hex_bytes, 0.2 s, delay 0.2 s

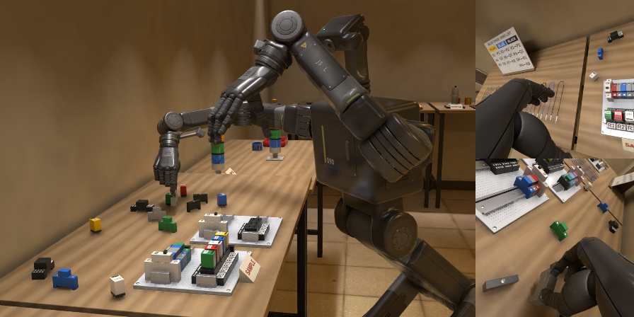R -214 427 1606, 0 100 0, -1 0 -100, 10, tips 15 28 124, 15 62 125, 6 44 70, -10 40 62, -21 40 56. L 2 164 1034, 0 100 0, 92 0 40, 96, tips 15 12 123, 21 -106 124, 4 -106 125, -13 -107 122, -28 -104 102. Base. Camera 502, -1 20 98, 100 3 0

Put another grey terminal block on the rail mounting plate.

9358DA7C57F57FBB15FFF8008008008008008008018017EE8018067EE7FD8027F0800800800800800800000800800800800800800800800800800800800800800800800800800
